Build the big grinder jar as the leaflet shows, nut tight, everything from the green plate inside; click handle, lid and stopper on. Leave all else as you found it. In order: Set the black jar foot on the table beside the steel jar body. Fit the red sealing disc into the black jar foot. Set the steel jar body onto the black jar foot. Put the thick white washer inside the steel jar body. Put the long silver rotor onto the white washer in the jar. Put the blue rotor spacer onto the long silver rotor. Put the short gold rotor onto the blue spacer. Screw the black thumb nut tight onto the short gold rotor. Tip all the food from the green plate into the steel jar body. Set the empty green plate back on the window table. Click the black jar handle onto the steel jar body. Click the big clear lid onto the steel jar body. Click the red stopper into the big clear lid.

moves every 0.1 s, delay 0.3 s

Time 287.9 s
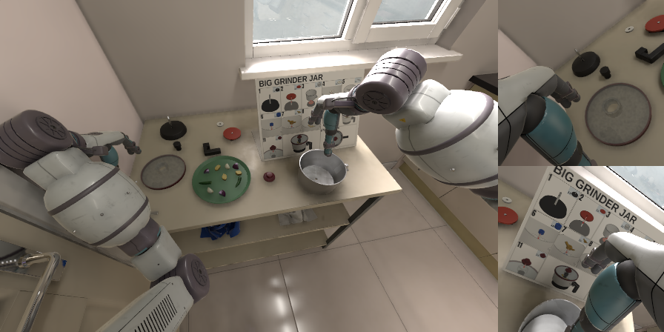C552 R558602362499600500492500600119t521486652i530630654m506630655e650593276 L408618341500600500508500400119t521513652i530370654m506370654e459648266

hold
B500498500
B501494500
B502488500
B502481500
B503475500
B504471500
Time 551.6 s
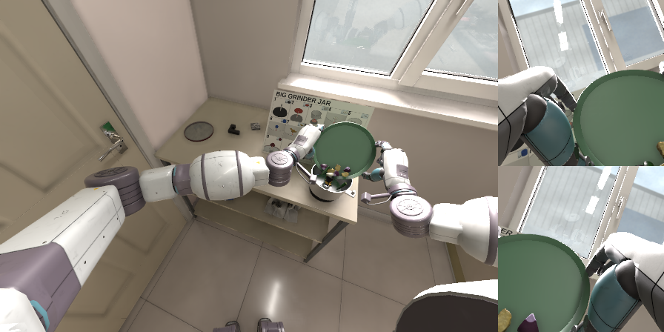C552 R612630359506563578532425558062t514502652i519614654m508554591e676554243 L567630381556563554475575439058t515495653i519389655m509444579e417613311

R490496492511499495500 L502497486511502495500
R490495493511499495500 L502496486511501495500
R491496493511499495500 L502496487511501494500
R491497492510499494500 L502497486511502494500t507492501i503508501e503515486
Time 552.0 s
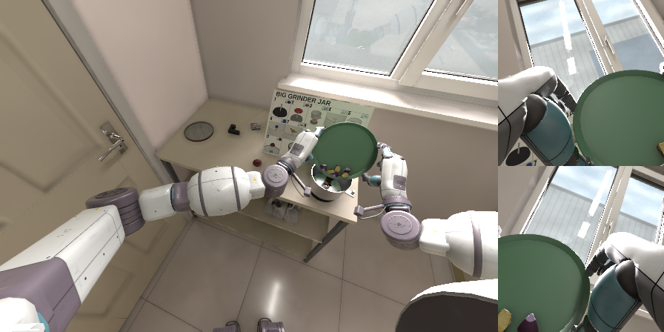C552 R610628356511547587525414544062t514502652i519614654m508554591e675561243 L565628377561548563481586453059t515495653i519389655m509444579e415624302

R490497492510499494500 L502497486511502495500e502510490
R490497493511499495500 L501497487511501495500e503508492
R491498492512499495500 L501498486512501494500
R491498491512499494500 L501499485513501494500
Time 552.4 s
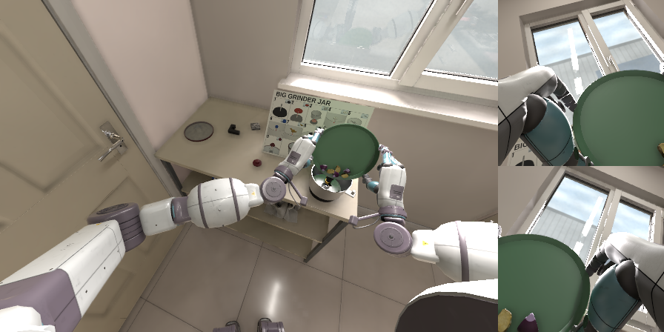C552 R608626352514532594518406530062t514502652i519614654m508554591e674567243 L563626373565533569488594467059t514496653i519389655m509444579e415630295

R490499491512499493500 L501499485512501494500
R490500491511499494500 L501499486512501495500
R492500495508499496500 L503499489508502497500
L505499493504502498500
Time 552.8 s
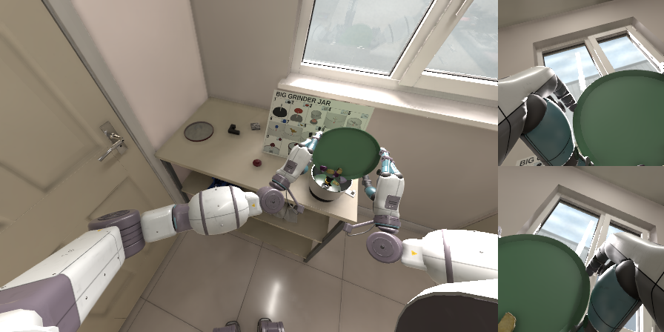C552 R605625348515514598510401513062t514502652i519614654m508554591e672575243 L561625369566515573496599484059t514496653i519389655m509444579e415633292

hold
hold
Lt507493501i502507501
hold
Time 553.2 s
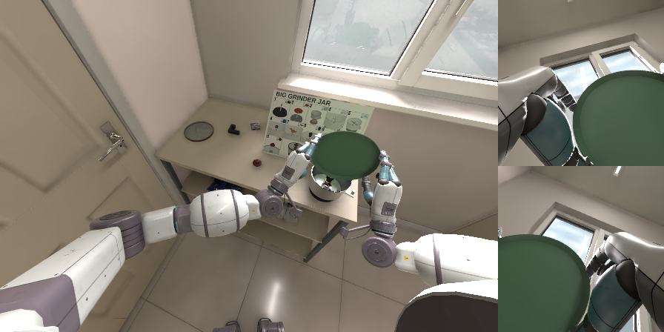C552 R605625346515507599507400506062t514502652i519614654m508554591e671579243 L560625367567507574499600491059t514496653i519389655m509444579e415633293

L506498496500501501500
R498498506495500502500 L508498500496501503500t507491501
R500497511490500504500 L511498505491501505500t508490501i503509501
R502497516485499507500 L513498510485501508500
R504500519480499509500 L514500513481501510500t507491501
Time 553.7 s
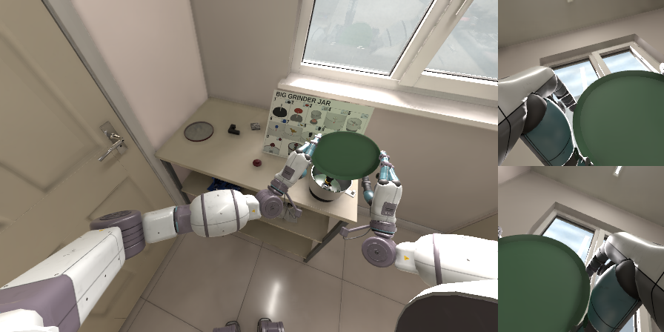C552 R605625346515508599507400507062t514502652i519614654m508554591e671578243 L560625367567508574499599490059t514496653i519389655m509444579e415633292

R505501520479499510500 L515500514480501510500t507492501i502508501
R504502520480499510500 L515501513480501510500t507493501i502507500
R504503519479499509500 L515502513480502510500i502506500
R504503519478499510500 L515504512480502511500t507494501
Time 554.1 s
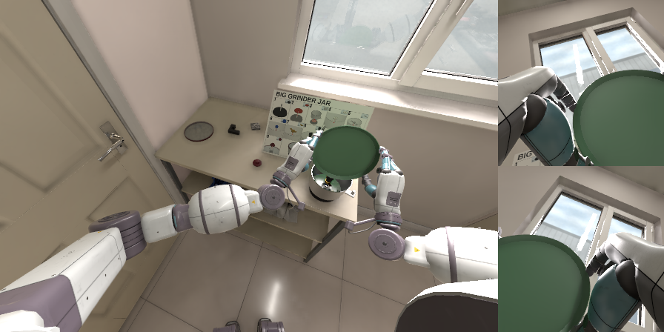C552 R608626353513533594518406530062t514501652i519614654m508554591e674566243 L563626374564533569488593467059t514496653i519389655m509444579e416632293

R504505519478499511500 L515505512479502511500t507496501i502503501m500501501e508449547
R503507518477499511500 L515508512477502512500t507497501i502502501m500501503
R503508517475499511500 L515510512476502513500t507498501i502501501m500501504e516445543
R503509516475499512500 L514511511475502513500t507499500m500501505e520447538
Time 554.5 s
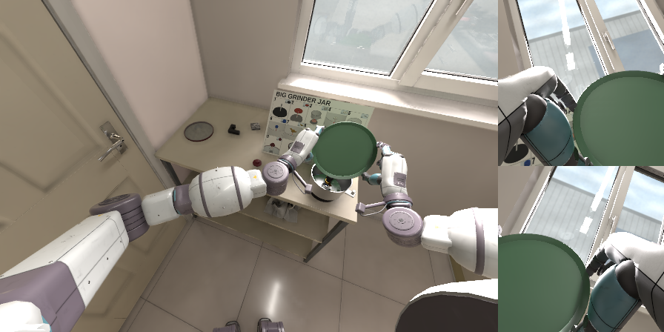C552 R612630360506561579531424557062t514501652i519614654m508554591e676554243 L567630381558561555476577441059t514496653i519389654m509444579e418617308

R502510515475499513500 L512512509475502513500t507498501i502503501m500501505e523444536
R499509514476499512500 L509510508477502512500t507495501i503507501m500500502e524444531
R492508513479499511500 L503509507478502512500t507496501i503506500m500499498e521449525
R474503514486500508500 L486504509484502508500t506495501i503507501e502461515
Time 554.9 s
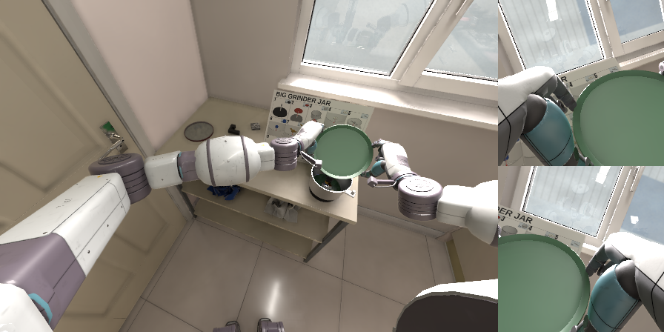C552 R615637365494585553542454579062t514501652i519614654m508554591e676547243 L570636387546584528465546418059t515496653i519387655m509446584e425595324

R455499515492501505500 L467499511492503504500t506496501i503506501m500500497e480472505
R444496515496501503500e489552529 L456497512496504502500t506497501i503504501e469478499
R442495515497501502500 L454496513496504502500t506499501i503503501m500500501e469479497
R443497515497502502500 L456498513496503501500m500500502e470480496
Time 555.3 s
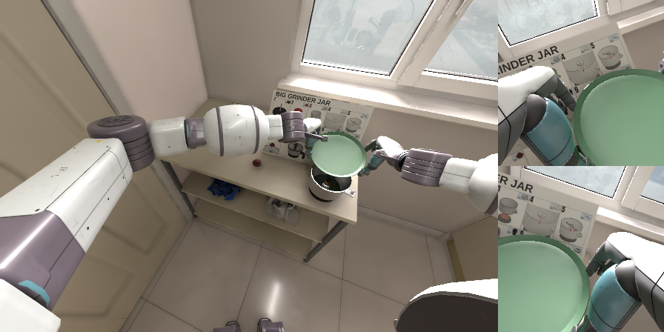C552 R608641370482594529546482587062t513501652i519614654m508554591e674558248 L564641391534594504461518410058t516495653i519387654m509445583e423579330

R445499516497502502500 L458498513496503501500m500500503
R446499516497501502500 L458499513497504502500t506496501i503506501
R445498516498501502500 L457498513497504501500t506492501i503510501m500501500
R444498515498502502500e466540541 L456499513497503501500t506487501i503515501m500500497e476483493
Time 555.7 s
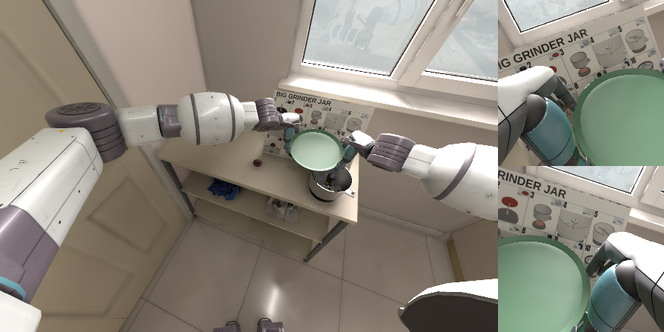C552 R587640375480595524549489586062t513501652i519614654m508554591e667579261 L543640398531595498458512410059t515495653i519387655m509445584e410571328

R444498515498502502500 L456499512497503501500m500500496e478484493
R445498515498501502500 L457498513497503501500t506490501i503513501e479488492
R445499515498501502500 L457500513497503501500t506492501i503510501m500499497e481493491
R445499515499502502500 L457500513498503501500t506494501i503508501e482496490
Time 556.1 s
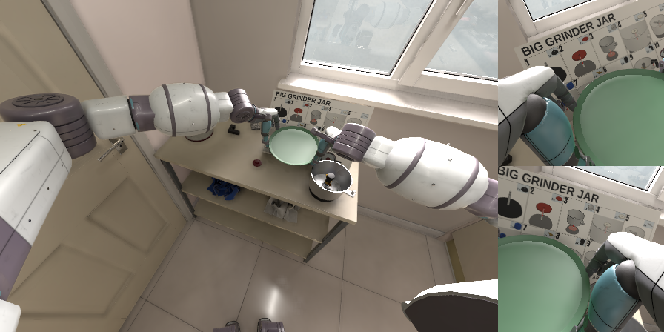C552 R565640381479596520552493585062t513501652i519614654m508554591e653596277 L522640404529596493455507411057t516494653i519388655m509446583e399565324

R445497515499502502500 L457498513498504501500t506495500i503507500m500499498e482499490
R444498514 L457499513t506496500e484502490
R444499515499501501500 L456501513498503500500i503507501e485505490
R445498516499502501500 L457499513499503500500t506497501i503505501m500500501e487505490
